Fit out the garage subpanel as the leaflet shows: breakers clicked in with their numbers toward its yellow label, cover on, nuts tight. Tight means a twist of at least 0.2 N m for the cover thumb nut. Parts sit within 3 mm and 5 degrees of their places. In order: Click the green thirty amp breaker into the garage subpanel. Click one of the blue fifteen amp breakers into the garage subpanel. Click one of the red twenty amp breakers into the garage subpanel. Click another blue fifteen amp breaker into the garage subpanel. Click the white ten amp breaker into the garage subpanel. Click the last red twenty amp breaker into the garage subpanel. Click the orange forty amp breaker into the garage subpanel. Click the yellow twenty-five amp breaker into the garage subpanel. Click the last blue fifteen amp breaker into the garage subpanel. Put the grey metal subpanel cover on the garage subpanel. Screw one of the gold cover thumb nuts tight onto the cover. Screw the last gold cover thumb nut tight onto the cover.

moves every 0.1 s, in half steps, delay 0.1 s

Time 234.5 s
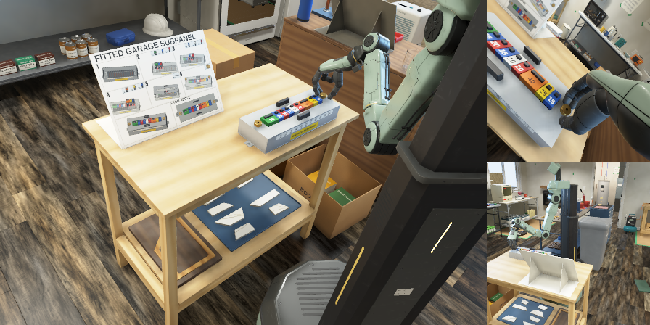C540 R597677574500600500418500558027t519532648i531579650m508579650r486548579e625663486

R499502498500502500500i500496500m500495500
R500500500500506500500t500503500i500502500m501500500
R500500500500514500500
R500500500500520500500t500501500i499498500m500498499
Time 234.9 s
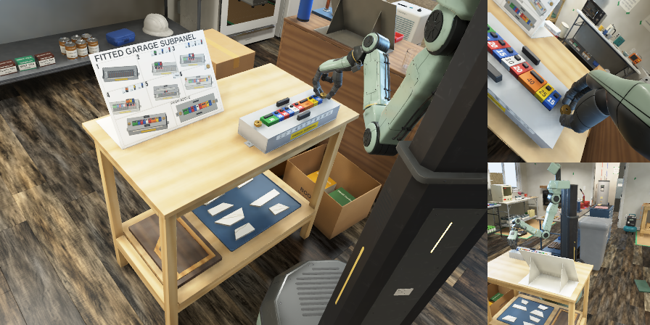C540 R597677574500600500422500562022t520536648i531579650m509576650r486548579e625663485

R499500498500524500500t501514496i499490498m499490496r500500498
R499500498500526500500t503526491i498484496m499484494r500500496
R499500498500526500500t505532487i498483494m499484493
R499500498500526500500t506533486i497483494m499484493r500500496
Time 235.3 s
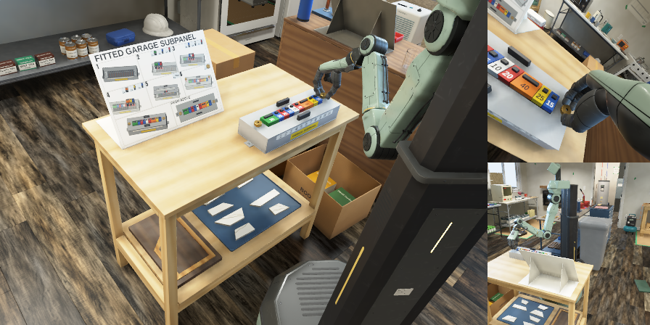C540 R597677574500600500433500575017t517538648i531575650m508573649r486548576e624664482

R499500498500526500500t507533486i497484494r500500497
R499498498502526499500r500500497
R499498498502528499500t509532486r500501497
R500500500500528500500t510532487m499483492r500501497
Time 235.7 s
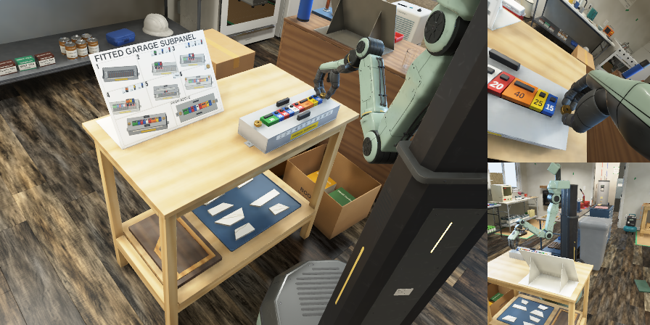C540 R596677574500600500452500588015t515539647i532574649m508574650r486549572e623665477

R500500500500526500500
R500498500500526500500t512532487m499482492r500501497
R498498501500526500500
R498498501500524500500
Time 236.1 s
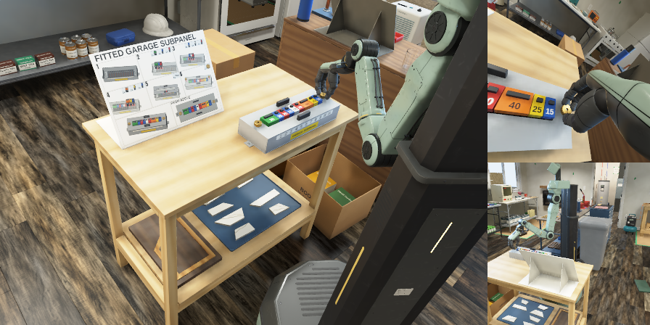C540 R597677574500600500468500595014t514540647i532574649m507572649r486550569e622666475

R497498499500514500500t514532486i496484494m500486493r500502499
hold
R500498500t516532487
hold
Rt517532487
